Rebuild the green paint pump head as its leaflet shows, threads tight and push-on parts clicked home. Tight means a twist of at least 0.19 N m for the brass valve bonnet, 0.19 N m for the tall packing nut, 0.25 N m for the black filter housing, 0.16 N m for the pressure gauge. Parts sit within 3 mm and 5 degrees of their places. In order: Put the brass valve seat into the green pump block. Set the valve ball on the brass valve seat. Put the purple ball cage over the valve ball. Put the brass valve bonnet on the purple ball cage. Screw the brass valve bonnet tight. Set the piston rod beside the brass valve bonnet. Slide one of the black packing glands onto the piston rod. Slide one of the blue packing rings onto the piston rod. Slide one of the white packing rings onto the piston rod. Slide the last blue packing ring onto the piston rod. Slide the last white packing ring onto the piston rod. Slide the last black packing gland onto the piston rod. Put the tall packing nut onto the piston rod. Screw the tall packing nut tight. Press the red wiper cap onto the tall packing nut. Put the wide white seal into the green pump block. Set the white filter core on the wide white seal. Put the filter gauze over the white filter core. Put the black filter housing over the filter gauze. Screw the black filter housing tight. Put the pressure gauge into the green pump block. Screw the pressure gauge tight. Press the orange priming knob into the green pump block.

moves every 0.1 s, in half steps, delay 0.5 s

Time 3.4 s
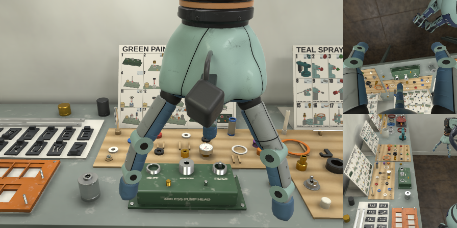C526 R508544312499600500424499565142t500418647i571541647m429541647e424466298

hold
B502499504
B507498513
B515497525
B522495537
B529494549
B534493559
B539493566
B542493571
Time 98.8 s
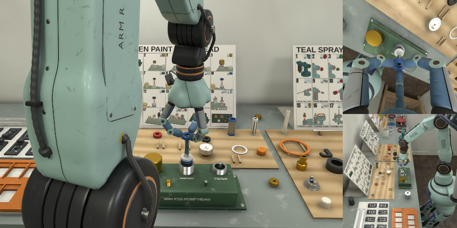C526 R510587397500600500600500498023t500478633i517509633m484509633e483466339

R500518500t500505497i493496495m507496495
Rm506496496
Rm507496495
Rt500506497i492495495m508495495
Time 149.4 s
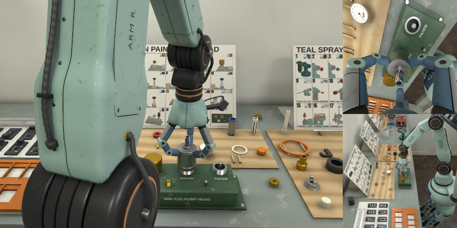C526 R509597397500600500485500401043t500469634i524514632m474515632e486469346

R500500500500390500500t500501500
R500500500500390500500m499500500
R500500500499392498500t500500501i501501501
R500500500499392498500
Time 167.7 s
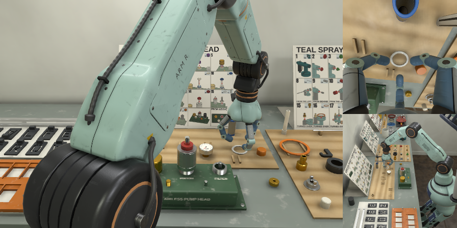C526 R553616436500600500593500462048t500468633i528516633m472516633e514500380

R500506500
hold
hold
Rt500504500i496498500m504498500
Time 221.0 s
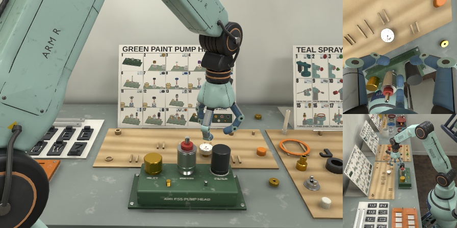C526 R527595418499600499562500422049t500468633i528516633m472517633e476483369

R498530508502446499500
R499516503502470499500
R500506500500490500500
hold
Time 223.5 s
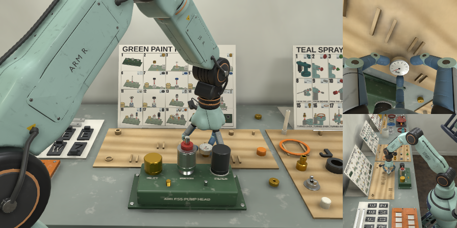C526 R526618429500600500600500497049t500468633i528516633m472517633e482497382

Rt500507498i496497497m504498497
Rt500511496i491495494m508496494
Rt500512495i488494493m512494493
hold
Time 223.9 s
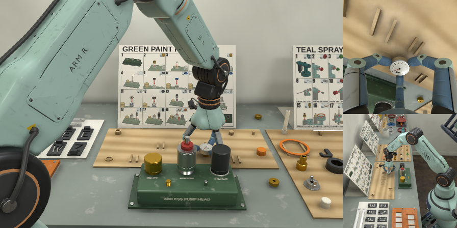C526 R526618429500600500600500497039t500471633i523513634m477513633e482497382

hold
R500472500500492500500t500508496
R499442498500484500500
R497416495502480499500
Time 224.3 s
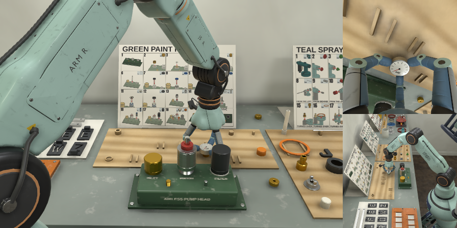C526 R526618429500600500600500497036t500474633i522513632m477513632e482497382

R494402490500480500500
R489398481498482501500
R482400473500480500500
R472414456500480500500
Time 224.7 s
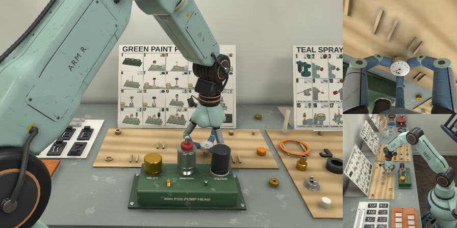C526 R526614430500600500600500501036t500474632i522513632m477513632e481496381

R462428439498482501500
R452452426498482501500
R447472417497480499500
R445482414497480499500
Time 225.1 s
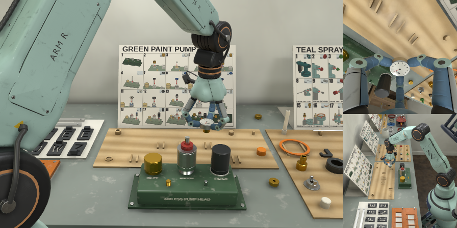C526 R523590426500600501598500517036t500474632i522513632m477513632e473482370

R444488412498482501500
R444502412498482501500
R447520417498480501500
R459550434498480501500
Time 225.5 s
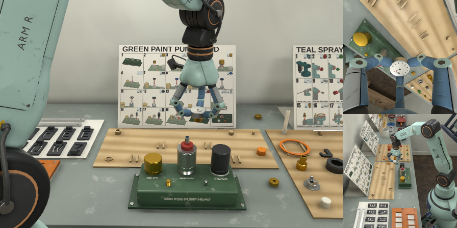C526 R514579410501600501595499532036t500474632i522513632m477513632e461472356

R471576454498482501500
R484576477498486501500
R495560491498488501500
R499532498
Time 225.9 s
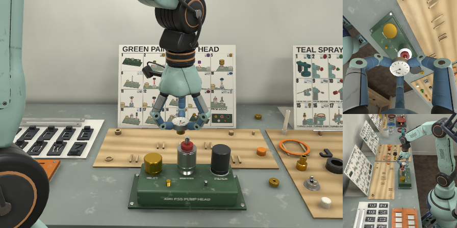C526 R504578393501600501590499543036t500474632i522513632m477513632e452467345

R499510498
Ri488494493m511495494
hold
hold
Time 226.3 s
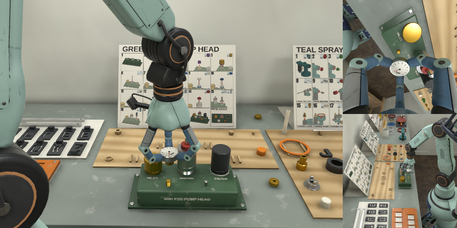C526 R498593384500600501584500554036t500474632i522513632m477513632e452466345

hold
hold
R498516501501500502500
R498532501
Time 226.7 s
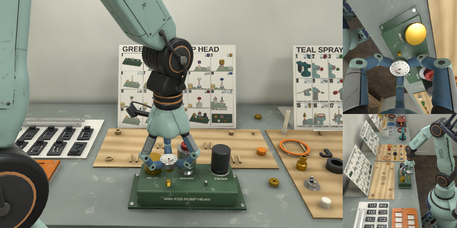C526 R498596384500600500583500556036t500474632i522514632m477514632e454467347

R499536498499500503500
R499530498
R498520501
R498512501
R499512498
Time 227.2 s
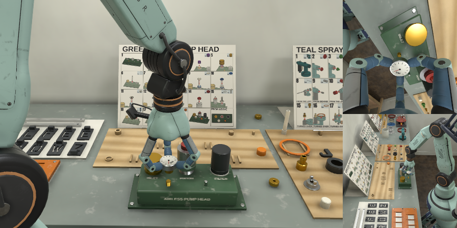C526 R498599384499600501583500556036t500474632i522514632m478514632e456468349

R500514500502504499500
R501510502502522499500
R500502500500540500500i488495493m511495495
R501500502500530500500
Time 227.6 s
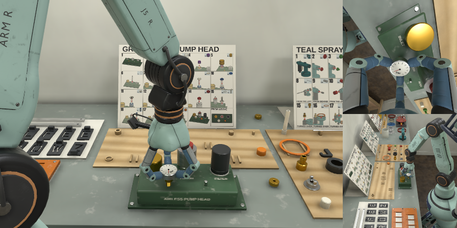C526 R498604384498600500583501556036t500474632i522514632m477514632e460470353

Ri489495494
R501500502500502500500
hold
hold
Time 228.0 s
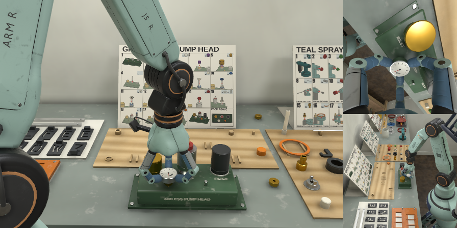C526 R498606384499600501589501546036t500474632i522514632m477514632e461471354

Rt500506498i491496496m509496497
Rt500502499i497498499m503499499
R500498500t500499500i501500500m499500500
R500496500t500497500i503502500m498501500
R500486500t500495500i504502500m496502501
R500476496
R494480474m498501500
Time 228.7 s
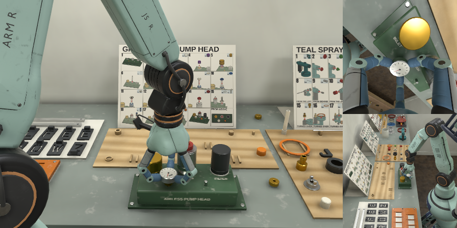C526 R498606384499600501593501538037t500474632i522514632m477514632e461471354

R490488450500506500500i502501500
R494494446500536500500i501500500m499500500
R499498454498566501500i501500500
R501502474498580501500
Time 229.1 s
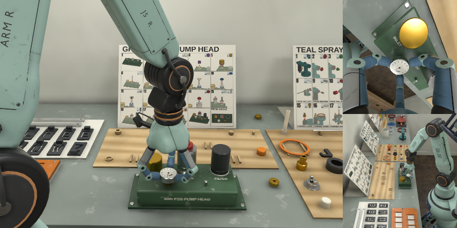C526 R498603384499600501593501538045t500469632i526516633m474516633e459469351

R500502493497582499500
R500500500497582499500
R501500502499582498500
R508500509500582500500
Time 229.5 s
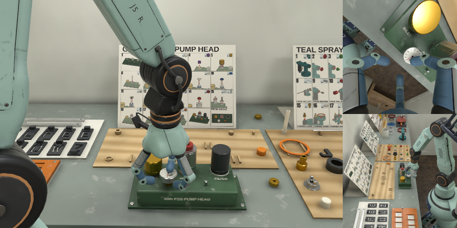C526 R497601373499600501599501512047t500468632i527516633m473516633e455467346

R514500515500576500500
R510506513500548500500
R503510505
R500510500
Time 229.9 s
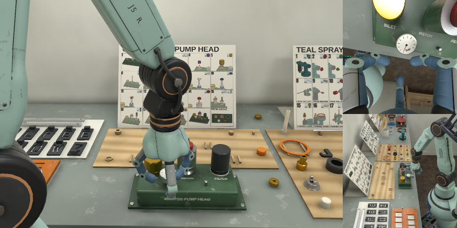C526 R497601372500600500591500459047t500468632i527516633m472516633e455467346

R499508498
Rt500499501
Rt500499502
hold
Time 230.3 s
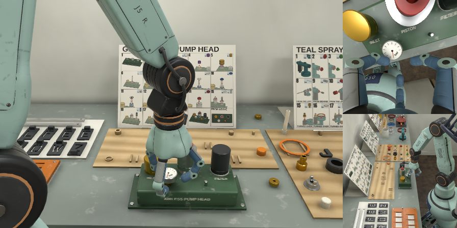C526 R499602375500600500564500423047t500468632i527516633m472516633e457468348

Rt500499503
R499506503t500498503
R496506516
R496506533
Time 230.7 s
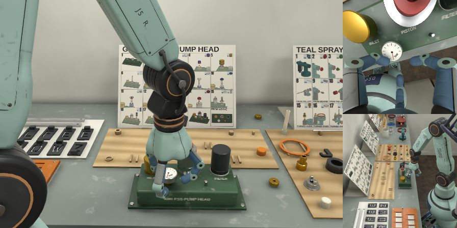C526 R499603375500600501564501423047t500469631i527516633m472516633e457468348

R508506542t500496504
R524506537t500495504
R537506520
R542508501t500494504
R537508483t500495504
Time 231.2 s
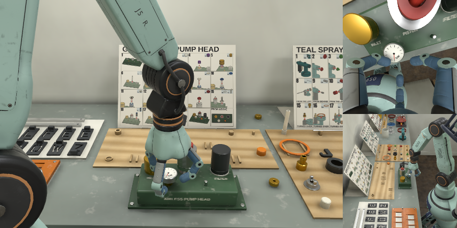C526 R498603377500600501564501423046t500470631i527516633m472516633e458468349

R528508468
R509508460t500498504
R488508460
R470508469t500500504
